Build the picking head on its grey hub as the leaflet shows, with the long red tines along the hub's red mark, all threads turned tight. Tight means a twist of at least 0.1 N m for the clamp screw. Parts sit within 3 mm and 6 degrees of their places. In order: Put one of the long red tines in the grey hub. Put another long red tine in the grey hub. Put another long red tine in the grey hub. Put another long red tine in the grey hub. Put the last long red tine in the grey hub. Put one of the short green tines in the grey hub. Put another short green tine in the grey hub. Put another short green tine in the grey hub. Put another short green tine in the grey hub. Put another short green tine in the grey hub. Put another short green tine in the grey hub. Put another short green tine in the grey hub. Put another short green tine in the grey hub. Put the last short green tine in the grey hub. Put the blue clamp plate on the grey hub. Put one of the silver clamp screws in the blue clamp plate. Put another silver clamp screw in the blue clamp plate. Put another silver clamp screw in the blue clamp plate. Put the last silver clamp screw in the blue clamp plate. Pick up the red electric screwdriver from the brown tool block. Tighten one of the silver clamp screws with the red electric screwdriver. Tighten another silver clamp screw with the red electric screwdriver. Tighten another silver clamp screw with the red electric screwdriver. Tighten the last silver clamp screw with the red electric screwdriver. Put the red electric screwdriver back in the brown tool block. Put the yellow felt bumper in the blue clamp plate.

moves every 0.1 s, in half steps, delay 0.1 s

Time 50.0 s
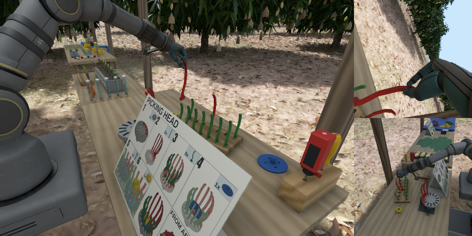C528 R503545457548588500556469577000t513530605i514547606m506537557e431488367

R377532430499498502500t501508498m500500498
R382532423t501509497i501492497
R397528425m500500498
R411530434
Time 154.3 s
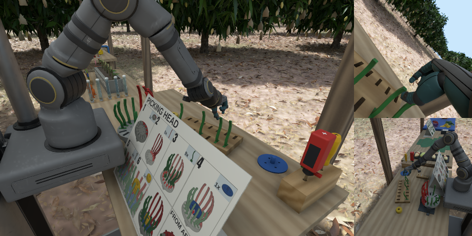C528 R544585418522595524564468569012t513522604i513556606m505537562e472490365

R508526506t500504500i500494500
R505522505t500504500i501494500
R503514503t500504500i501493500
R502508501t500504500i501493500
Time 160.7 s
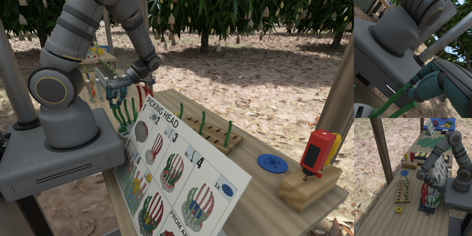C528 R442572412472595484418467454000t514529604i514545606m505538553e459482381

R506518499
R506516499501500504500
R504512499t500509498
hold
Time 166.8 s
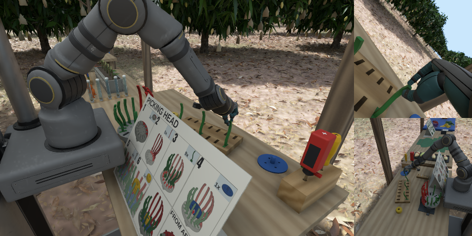C528 R552588412522595524564468569003t513526605i513548606m506536563e477496360

Rt500505500
R500500500t500501500
R500498500t500505499i501493498m500500499
R500486500t500507497i501490496m500500497
R500470500
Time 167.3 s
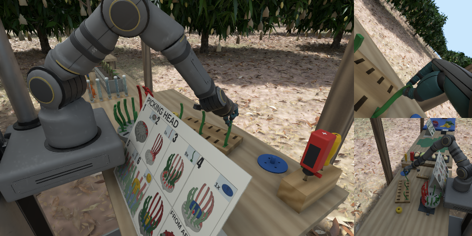C528 R552589412522595524564468569000t513528605i514545606m506536562e477496360

R499448502t501509497i502490497m500500497
R497432505m500500497
R489408515500494500500
R481386523500486500500m500500497
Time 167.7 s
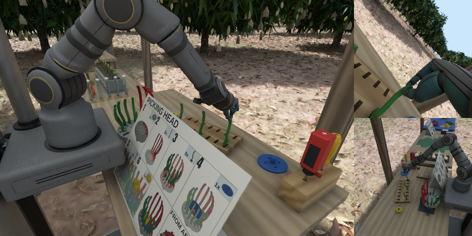C528 R552580412522595524564467569000t513528604i515544606m506537558e472490361

R469368533502470500500
R461362534502456500500
R453366535500440502500m500500498
R449372534499428502500
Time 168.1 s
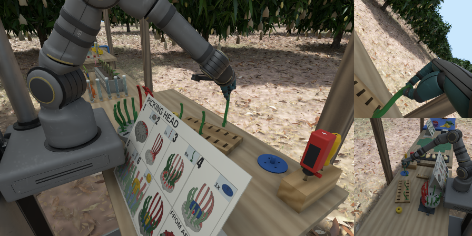C528 R547558418518594528550466580000t513528604i515543606m506537556e462482365

R442382533499420502500
R438392532500416502500t502509498m500501499
R429402530500414500500
R423408530502414501500
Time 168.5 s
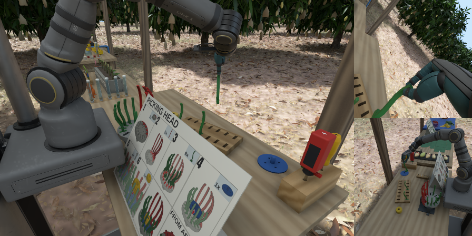C528 R536538423503595532510468594000t513528605i515543606m506537554e462482366

R412416528502414500500
R405426526502414501500
R395438524502414501500
R390450521500414502500
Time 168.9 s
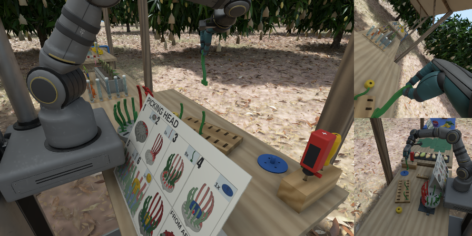C528 R520523428488595530463468587000t513528605i515543606m506538554e465484369

R383462519500414502500
R380472514500414502500
R377486510502412501500
R374496507503412503500
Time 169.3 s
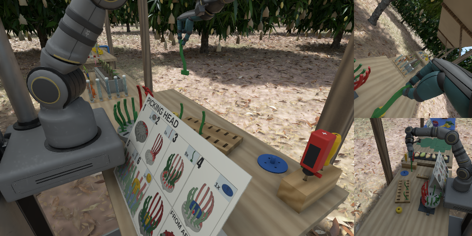C528 R500517430475595519426468559000t513528605i515543606m506538554e463483373

R374510501503414503500e479488516
R377524494501414504500e491494498
R381538487500414502500e504502483
R389550478502414501500t502510497i500492497e514508480
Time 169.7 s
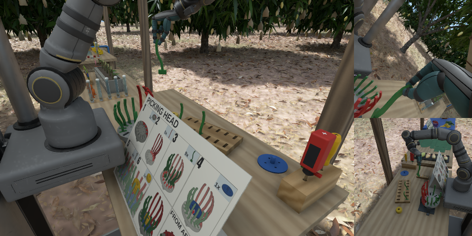C528 R478520430468595504407468516000t513528605i515543606m506538554e461482374

R400564470502414501500e512506489
R410576461500416502500e506504500
R422588454500416502500
R435598448500418502500
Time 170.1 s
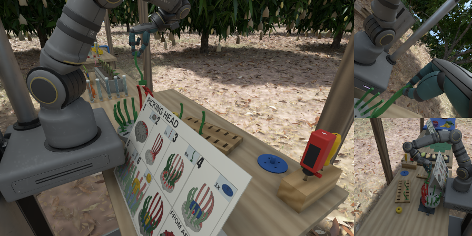C528 R461531424469595488411467468000t513528605i514544606m506538554e462483372

R446610441500422502500
R455618437500432500500
R466614438500448500500
R476604446500464500500
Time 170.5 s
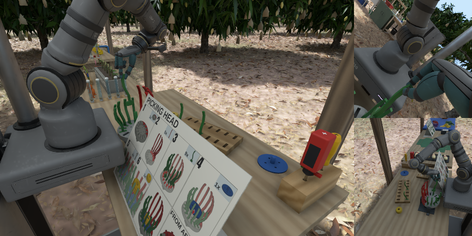C528 R452550414477594476434467433000t513528605i514544606m506538554e465485374

R485586458500480500500
R492570469502490500500
R498552482
R500540490
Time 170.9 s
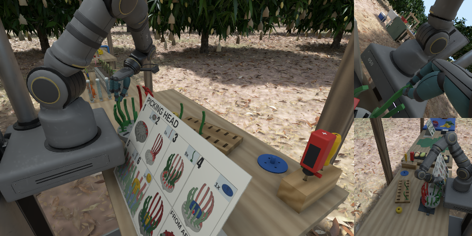C528 R449565406480594473444467424000t513528605i514544606m506538554e469488375

R501524498500500500500
hold
hold
hold
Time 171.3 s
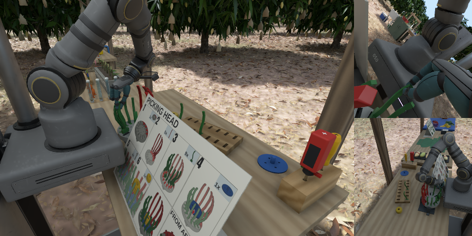C528 R449570406480594473444467424000t513528605i514544606m506538554e470490376

hold
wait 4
R502502500
R502506500500498500500
R502510500
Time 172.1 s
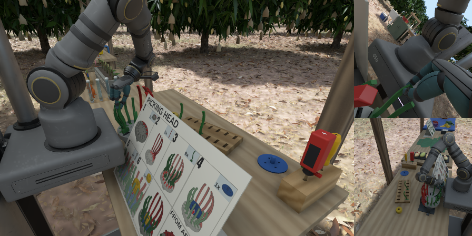C528 R449570406480594473444467424000t513528605i514544606m506538554e471490376

R502510500
R502510500
R501510498
R500512498502500500500
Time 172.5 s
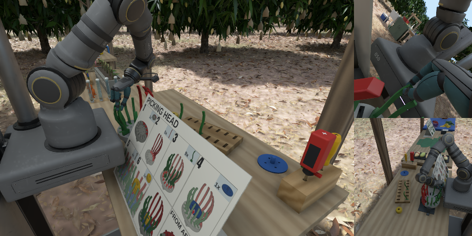C528 R449572406480594473444467424000t513528605i514544606m506538554e472491377

R499516496503500497500
R499518496
R499518494503500497500
R499512496
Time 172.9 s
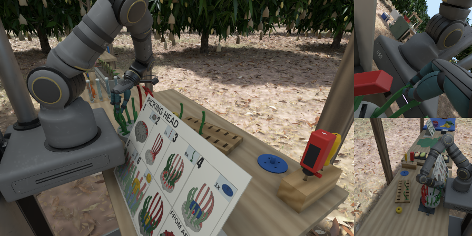C528 R449574405481595474444468423000t513528605i514544606m506538554e472491377

hold
hold
hold
R500496500
R500492500
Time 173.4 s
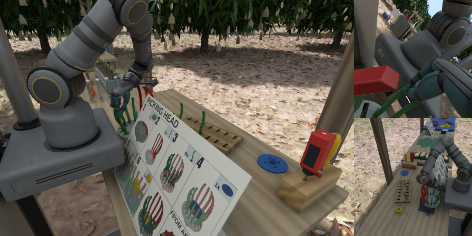C528 R449575405482595475444469423000t513529605i514544606m506538554e472491377

R501488498
R501486498
hold
hold
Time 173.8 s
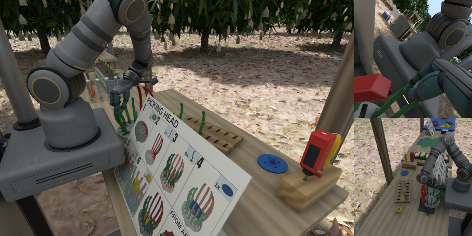C528 R449574405482595475444470423000t513529605i514544606m506538554e471490376

hold
hold
R504490501
R505480503500498500500
hold
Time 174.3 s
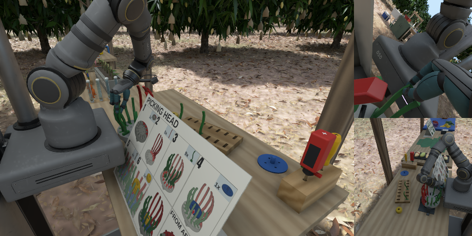C528 R449572405482595475444469423000t513529605i514544606m506538554e471490376

R504492501t500510497
R504504499
R502508500
R498512499501500498500
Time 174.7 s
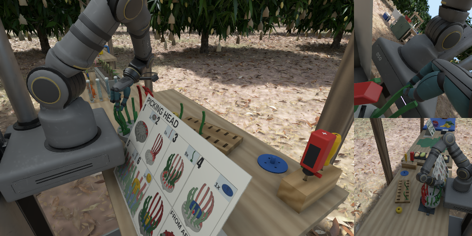C528 R449572405482595475445469423000t512529604i514544606m506538554e471490376

R495516497501500496500
R493520498502500493500
R494522500502500493500
R496518501t501505498i502488496
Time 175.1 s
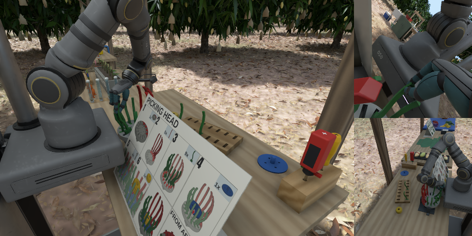C528 R448574405485596476444472422000t512531604i513547606m506538554e471490377

hold
hold
hold
R502498500
R502494500
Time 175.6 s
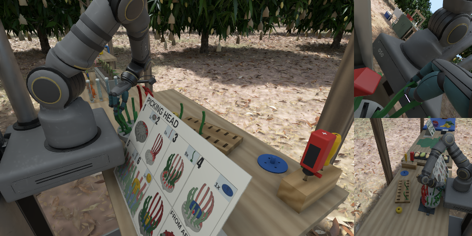C528 R448575405486596476443473422000t512531603i513546606m506538554e471490377

R502490500
R502488500
R502490500t502508498
hold
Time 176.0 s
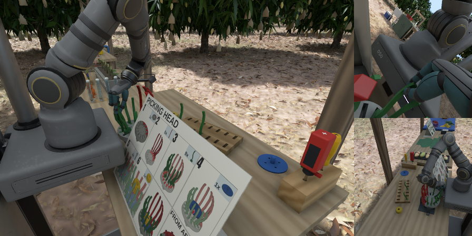C528 R448574405486596476443473422000t512529604i514545606m506538554e470489376

hold
hold
R501496498497504505500
R503494497496508509500
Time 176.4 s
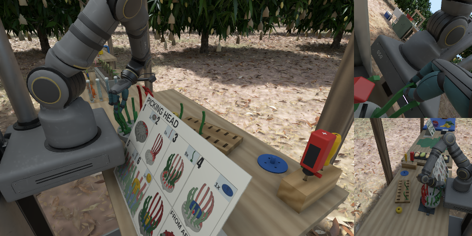C528 R448573405486596476443472422000t513529604i514545606m506538554e470489376

R503494497493510512500
R506494499493510512500
R504496499494508510500
hold
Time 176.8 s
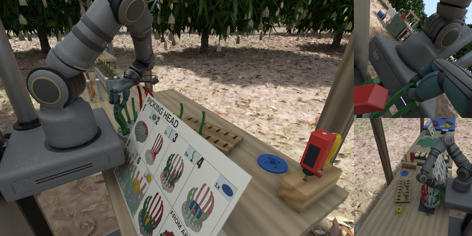C528 R448572405478594473441465427000t513529604i514545606m506538554e472491376

hold
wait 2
R500504502
R499506502500498500500
R499508502
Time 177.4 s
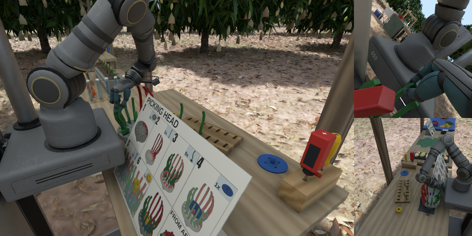C528 R448573405476593473441464428000t513529604i514545606m506538554e473492376

R500508502
R502510500
R502510500
R500514498501500498500
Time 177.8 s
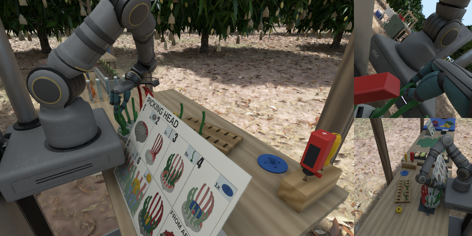C528 R448574405477593473441464427000t513529604i514545606m506538554e474493377

R499516496503500497500
R499518494505500497500
R499518494505500497500
hold
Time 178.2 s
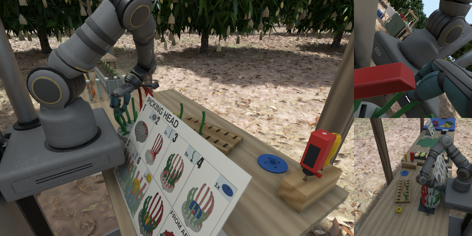C528 R448577405478594475441466427000t513529604i514545606m506538554e474493377

R500506498
hold
hold
R502498500
R500494500
